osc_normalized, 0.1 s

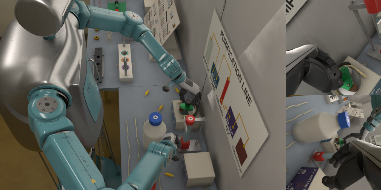R 427 -202 179, 47 -4 -88, 8 100 0, 35, tips 15 22 124, 21 72 125, 4 71 125. L 526 67 144, -1 0 -100, -97 24 1, 22, tips 15 -28 124, 22 -65 126, 4 -65 125. Base. Camera 252 -710 1146, 6 64 -77, 100 -8 1

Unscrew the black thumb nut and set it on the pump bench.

[0.000, 0.000, 0.000, 0.000, 0.000, 0.000, 0.27, 0.000, 0.000, 0.000, 0.000, 0.000, 0.000, 0.000, 0.000, 0.000, 0.000, 0.000, 0.000, -0.002, 0.009, 0.328, 0.85, 0.000, 0.000, 0.000, 0.000, 0.000, 0.000, 0.000, 0.000, 0.000, 0.000, 0.000, 0.000]
